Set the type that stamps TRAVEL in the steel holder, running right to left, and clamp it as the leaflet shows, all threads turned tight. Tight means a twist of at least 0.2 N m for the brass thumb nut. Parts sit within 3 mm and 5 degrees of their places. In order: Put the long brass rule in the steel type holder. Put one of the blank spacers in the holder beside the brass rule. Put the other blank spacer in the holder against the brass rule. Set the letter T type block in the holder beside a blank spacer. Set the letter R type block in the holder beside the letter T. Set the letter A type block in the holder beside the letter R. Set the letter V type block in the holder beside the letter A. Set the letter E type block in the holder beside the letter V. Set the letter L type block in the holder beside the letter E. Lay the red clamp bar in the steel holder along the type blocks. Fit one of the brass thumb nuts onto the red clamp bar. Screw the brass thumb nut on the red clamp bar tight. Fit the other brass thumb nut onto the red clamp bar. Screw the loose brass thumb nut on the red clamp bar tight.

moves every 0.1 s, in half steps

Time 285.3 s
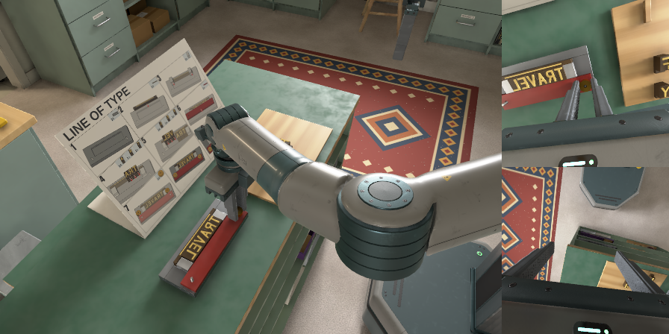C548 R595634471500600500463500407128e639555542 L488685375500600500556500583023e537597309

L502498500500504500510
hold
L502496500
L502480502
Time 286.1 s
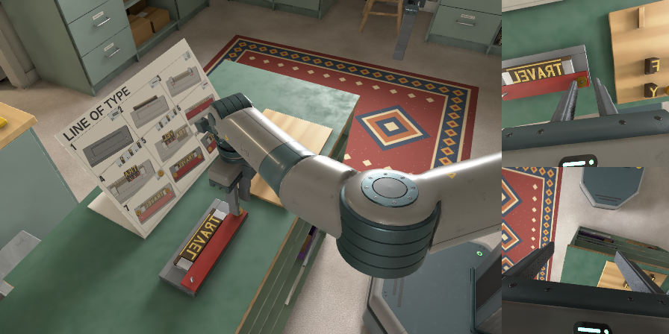C548 R595634471500600500463500407128e639555542 L490680378500600500547500588033e538595308

L561494555500414500500
L573496565500398500500
L577498569500392500500
L577498567500390500500e491494534
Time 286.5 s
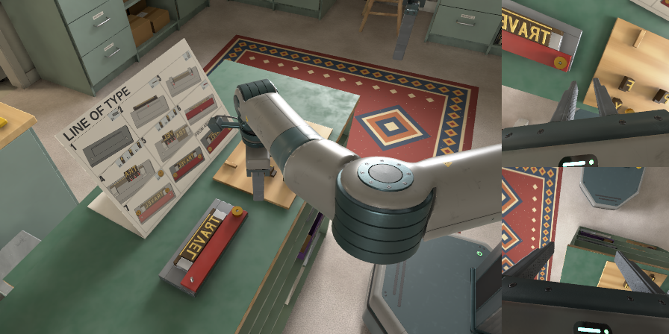C548 R595634471500600500463500407128e639555542 L502679388500600500491500600033e537593312

L577498567500390500500e491492536
L577498567502390500500e489494544
L579496567500390500500e489494548
L579498569500388498500e489494552
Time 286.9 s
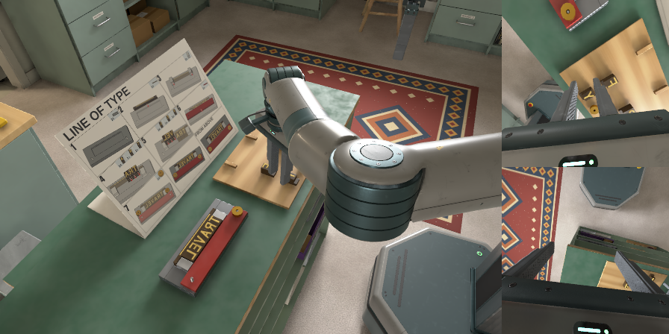C548 R595634471500600500463500407128e639555542 L515679400499600500433499574033e535591318

L579498569500388498500
L577500567502390498500
L573502563502398500500
L557510547500420500500
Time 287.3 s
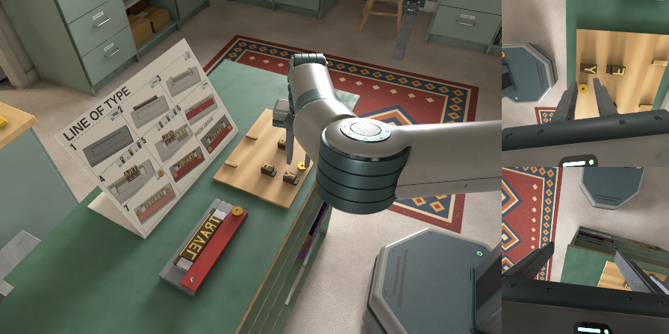C548 R595634471500600500463500407128e639555542 L527679411499600500402499521033e533591327

L541514533500444500500
L522512516500470498500
hold
hold
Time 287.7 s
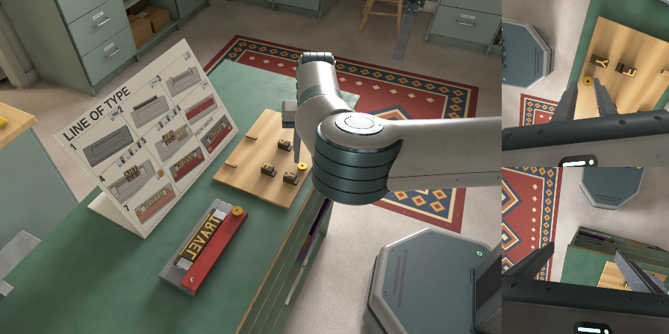C548 R595634471500600500463500407128e639555542 L531681414500600500400500503033e533592331

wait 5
L500500498
hold
hold
L502498498
hold
hold
L496512500e498504508
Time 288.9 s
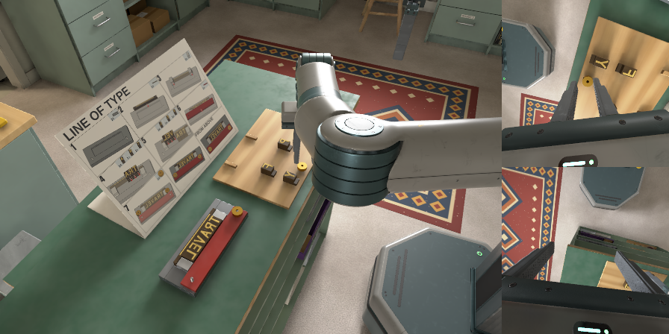C548 R595634471500600500463500407128e640555542 L531682414500600500400500503033e533593331

Re496508502 L492526502
L494538502e498520512
L498542500
L500526500
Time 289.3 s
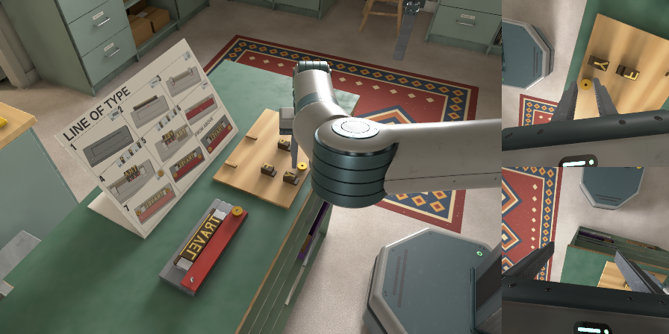C548 R595634471500600500463500407128e639555542 L529687414500600500400500503033e533595333

hold
hold
hold
L502498500500500502467
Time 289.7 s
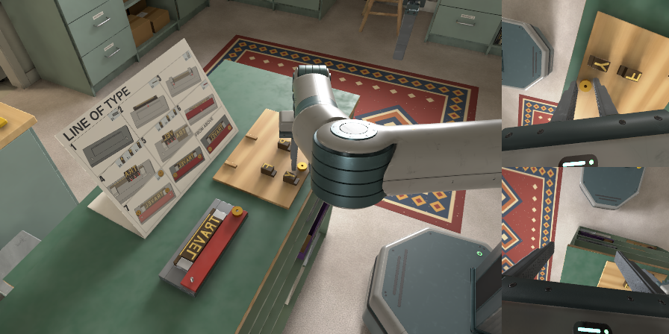C548 R595634471500600500463500407128e639555542 L529689414500600500400500503033e533596333

hold
hold
hold
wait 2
L500476498
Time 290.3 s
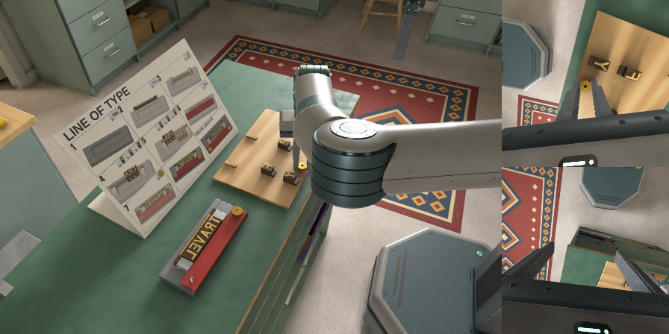C548 R595634471500600500463500407128e639555542 L529689414499600500400499503023e533596333

L500456496
L496438492500492500500
L490436484500480500500
L477450466500456500500
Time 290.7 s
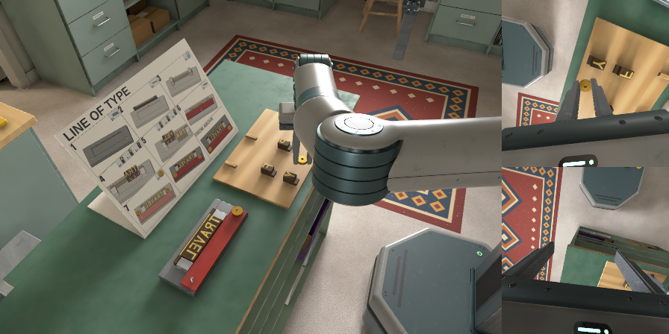C548 R595634471500600500463500407128e639555542 L529682414499600500400499501023e533592331

L463472449500432500500e507484454
L447488429500404498500e511490438
L434496415500386500500e513494434
L428498405500374500500e515504430
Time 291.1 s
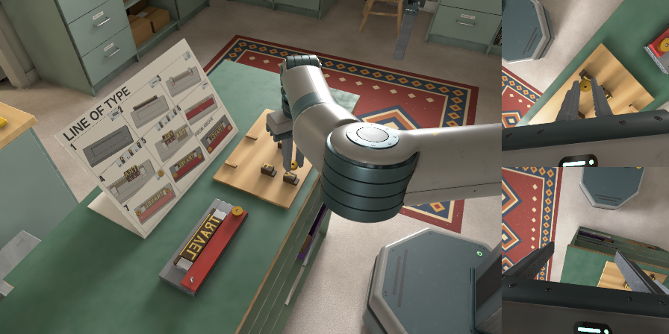C548 R595634471500600500463500407128e639556542 L522678405500600500408500460023e534589321

L426498403500370500500e517504430
L424498401500368500500e519504432
L424498401500366500500e519500440
L424498401500366502500e517502448
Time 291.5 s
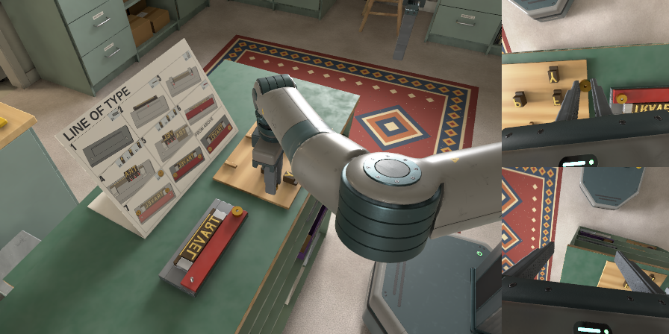C548 R595634471500600500463500407128e639555542 L507678387500600500471500404023e538590309

L426498401500366502500e517502452
L426498401500368502500e515506458
L426498403500368500500e513506466
L424496403500368500500e511508472
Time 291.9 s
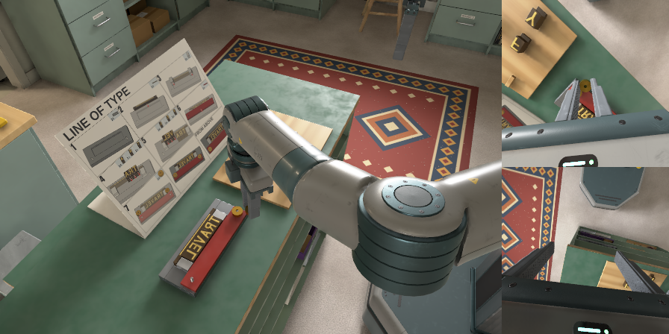C548 R595634471500600500463500407128e639555542 L496678372500600500538500408023e541590301

L424498403500366500500e512504476
L426498403500366502500e508506482
L426496401498366502500e504506490
L426496401498368502500e500508498
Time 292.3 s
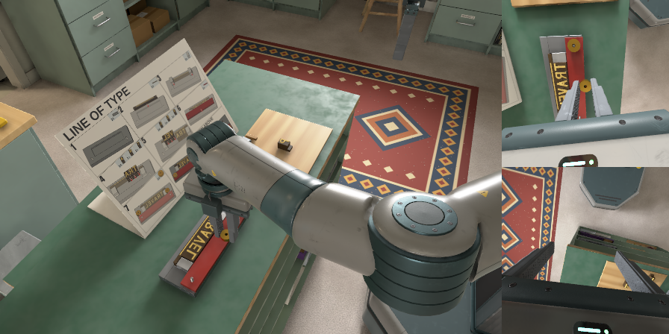C548 R595634471500600500463500407128e639555542 L481678354500600501596500471023e542591297

L426498405500370500500e498506506
L432500413500382502500
L443500427500396502500
L459506445498424502500
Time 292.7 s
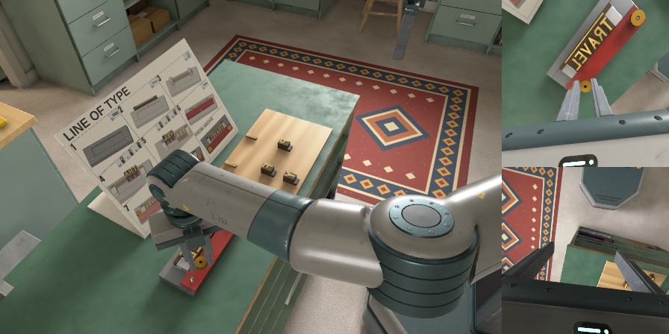C548 R595634471500600500463500407128e639555542 L469678339500600501591499541023e542592297

L473510464498448502500
L488510482498472502500
L496504492
hold
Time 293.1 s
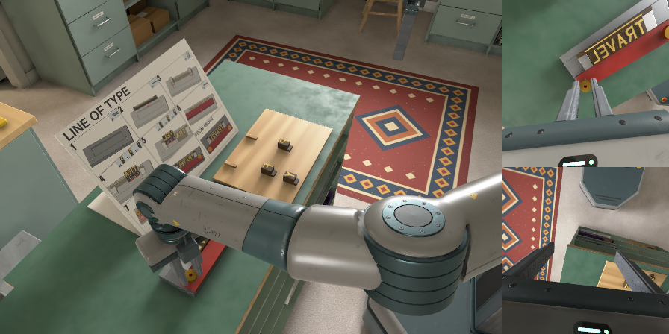C548 R595634471500600500463500407128e639555542 L465680334499600500579500561023e542594298

L504496500500500500500
hold
hold
L500498504
hold
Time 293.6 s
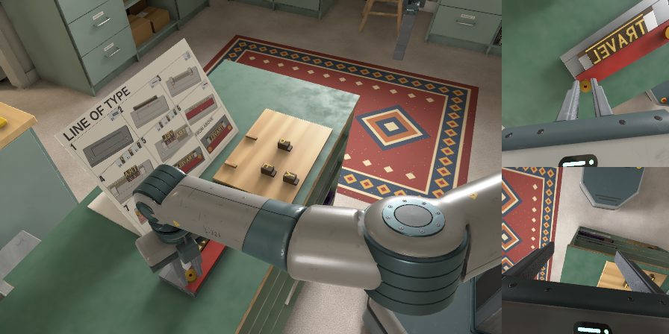C548 R595634471500600500463500407128e639555542 L465680334500600500579500561023e542594298

L500500504
L502500502
L502504502
L504508502
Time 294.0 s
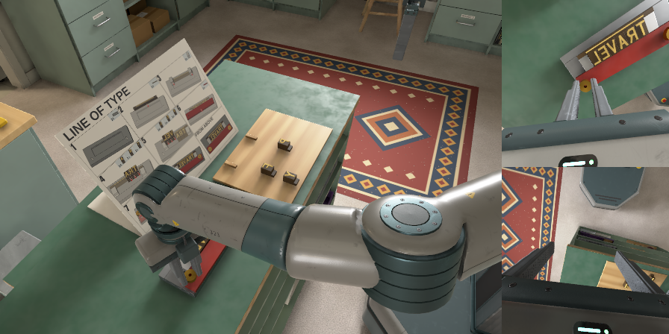C548 R595634471500600500463500407128e639555542 L465681334500600500579500561023e541594299

L504512502
L504512502
L502508500
hold
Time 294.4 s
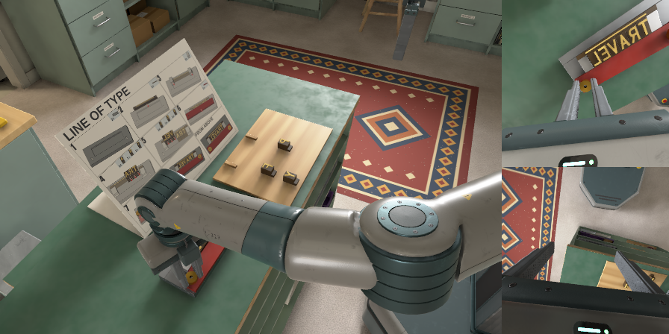C548 R595634471500600500463500407128e639555542 L465683334500600500579500561023e541596299

L502498500
hold
hold
L502498500500532500500
L502498500500568500500e498504508
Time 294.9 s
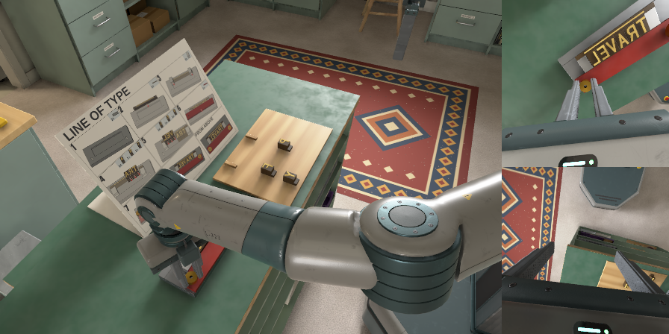C548 R595634471500600500463500407128e639555542 L465683334500600500584500554023e541596299

L502498500500606500500
L504498500500626500500e498506506
L504498500500638500500
L504498500500644502500e496506504
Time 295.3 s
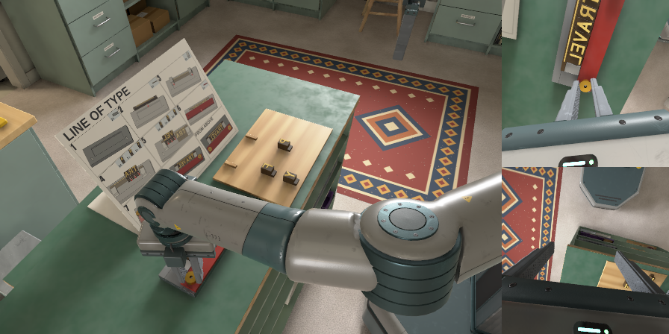C548 R595634471500600500463500407128e639555542 L465683334500600500600500495023e541596299

L502498500500644502500
L502498500500646500500
L502498500500644500500e496508508
L502498500500644502500
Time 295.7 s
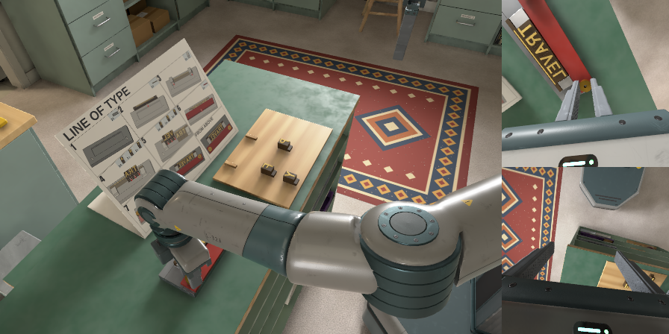C548 R595634471500600500463500407128e639555542 L466683334500600501554500416023e541598299

L502498498500644502500
L502498498500646502500e496506504
L502498498500646502500
L500498500500646502500
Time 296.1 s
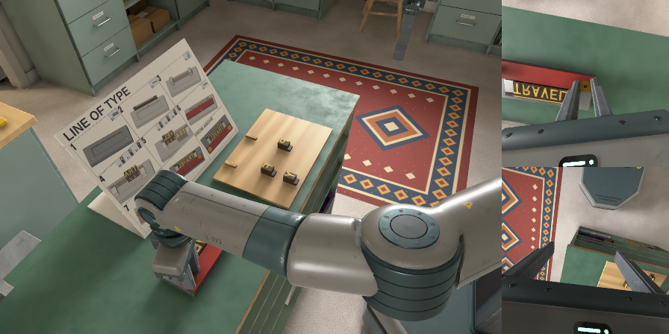C548 R595634471500600500463500407128e639556542 L466683334500600500472500404023e542598298

L500498500500644502500e498506506
L500498500500644502500
L500498500500644502500
L500498500500644502500e494508508
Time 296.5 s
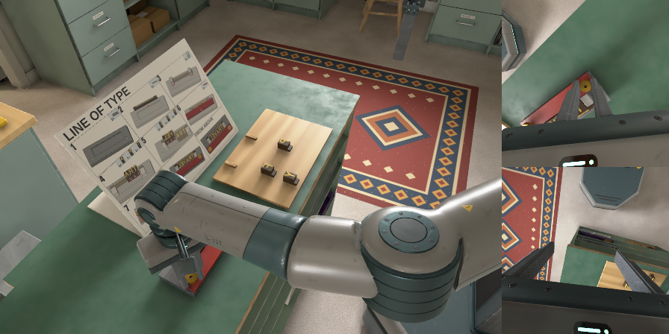C548 R595634471500600500463500407128e639555542 L465683334500600500410500457023e542599298

L500498500500646502500
L500498500500646502500e498502506
L500498502500646502500
L500498502500644502500
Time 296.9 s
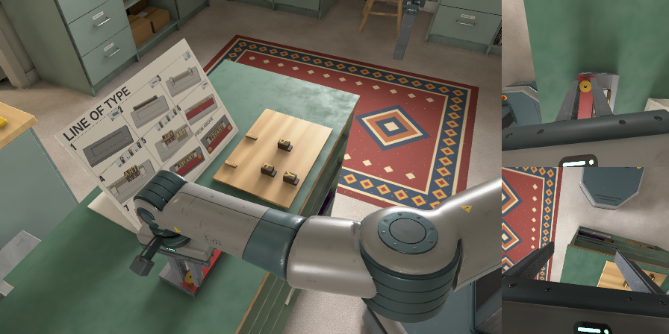C548 R595634471500600500463500407128e639555542 L465683334500600500408500540023e542600298

L500498502500644502500e498506506
L502498502500644502500
L502498502500644502500
L502498502500632502500e498504504
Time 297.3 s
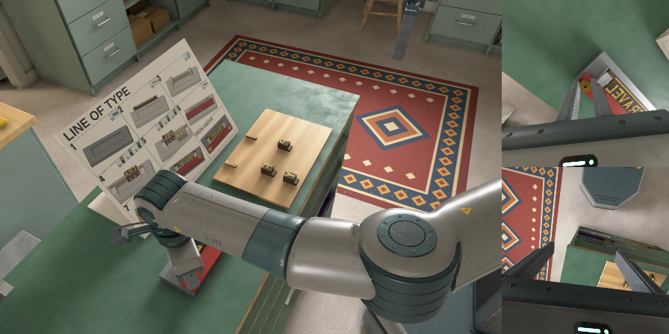C548 R595634471500600500463500407128e639555542 L465683334500600500458500591023e542600298

L502498502500614500500
L502498502500578500500
hold
hold
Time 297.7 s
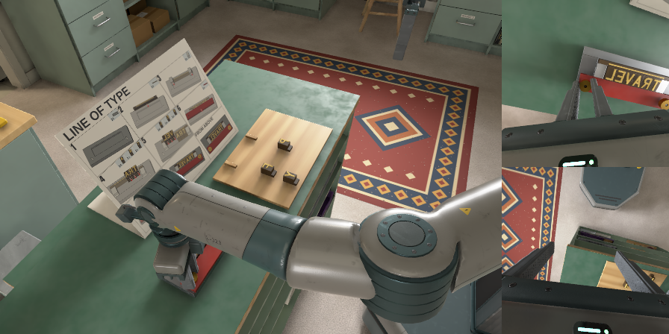C548 R595634471500600500463500407128e639555542 L465683334500600500511500599023e541601298

hold
hold
L502498500500500500510
hold
hold
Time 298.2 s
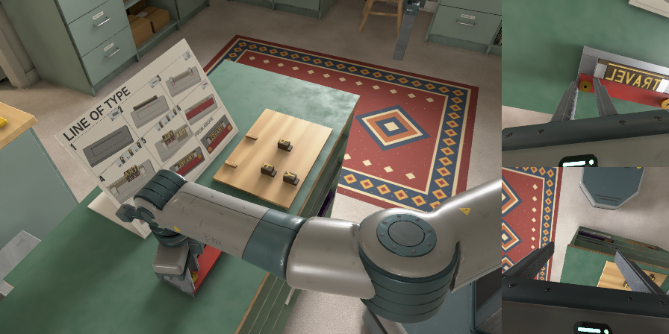C548 R595634471500600500463500407128e639555542 L465683334500600500511500599033e541601299

hold
L504498500500496502500
L504498500500470502500
L502496500500436500500
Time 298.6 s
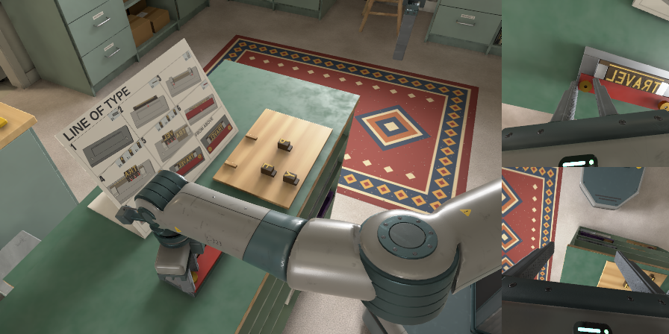C548 R595634471500600500463500407128e639555542 L465684334499600500503500600033e542601298

L502496502500400500500e494498512
L502496502500376500500
L504498502500362500500
L504498500500356500500e498494508
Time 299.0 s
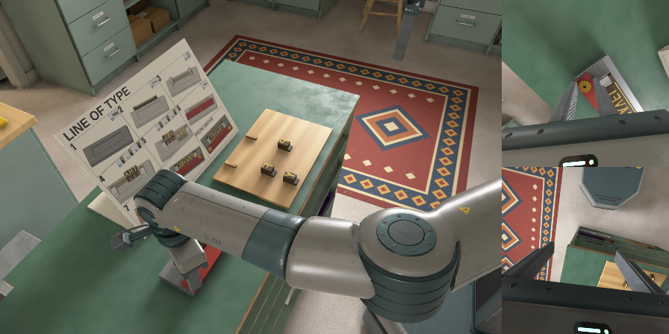C548 R595634471500600500463500407128e639555542 L465683334500600500445500584033e541600298

L504498500500356500500
L502496500500356500500
L504496502500356500500
L504496500500354500500e498498506
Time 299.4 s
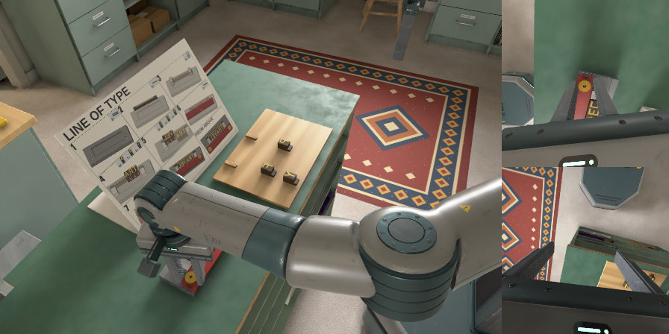C548 R595634471500600500463500407128e639555542 L465683334500600500400500504033e541600299

L504498500500354500500
L502496500500354500500
L502496502500356500500e494496512
L504496502500356500500
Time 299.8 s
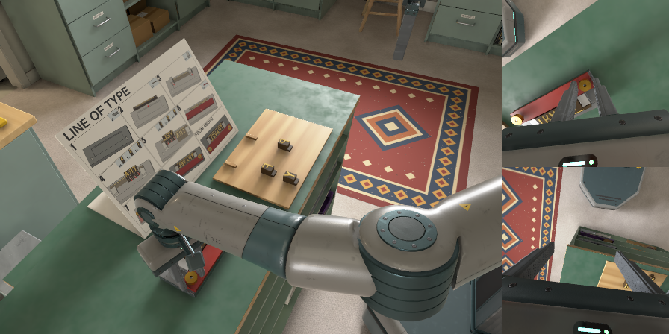C548 R595634471500600500463500407128e639555542 L465683334500600500431500427033e541599299

L504498500500356500500
L504498500500356500500e496496508
L504498500500356500500
L502496502500356500500
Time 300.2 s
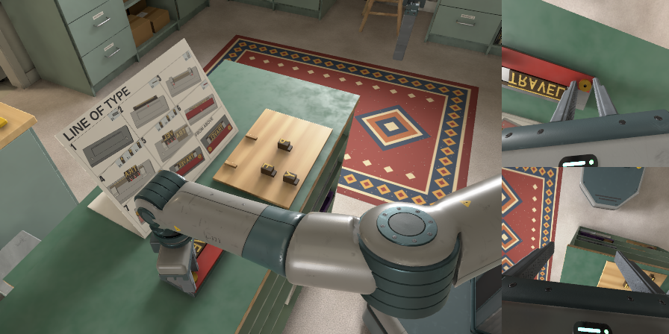C548 R595634471500600500463500407128e639556542 L465684334500600500509500400033e541598299

L502496502500356500500
L502496502502354500500e496498508
L504498500500354500500
L504496500500354502500
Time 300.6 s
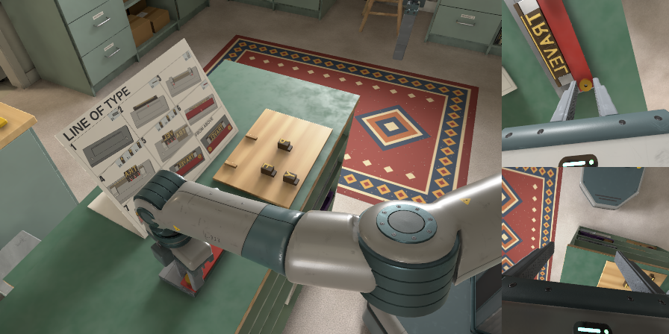C548 R595634471500600500463500407128e639555542 L465683334500600500581500441033e541597299

L504498500500356500500e496494508
L502498500500356500500
L502496502500356500500
Re498502500 L504498502500366500500e496496508
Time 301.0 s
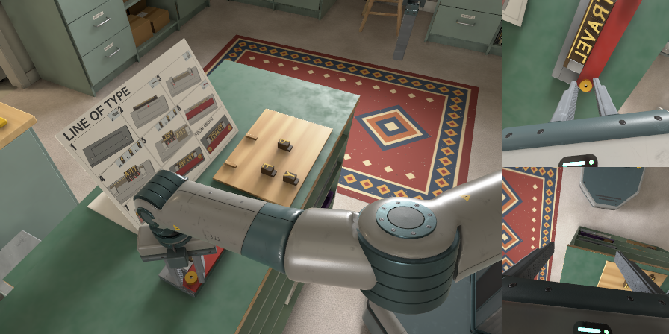C548 R595634471500600500463500407128e639555542 L465683334500600500598500521033e541596299

L504498500500382502500
L502496500500418502500
L502496500500456500467
hold
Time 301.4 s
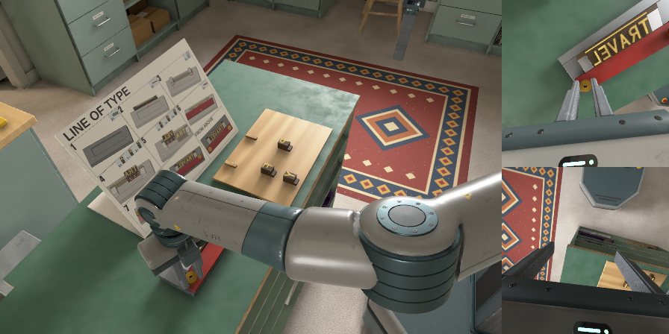C548 R595634471500600500463500407128e639555542 L465683334500600500578500562023e541596299

hold
hold
L502496500500502500500
L502496500500528500500
L502496500500562500500
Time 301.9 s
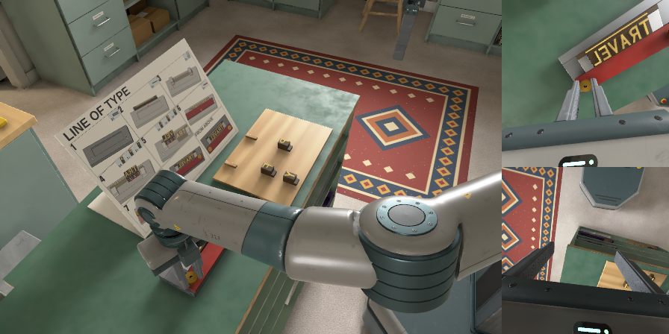C548 R595634471500600500463500407128e639555542 L465683334500600500580500560023e541596299

Re500502500 L502496500500598500500e498504506
L502498500500624500500
L502498500500638500500
L502498500500644500500e496510506
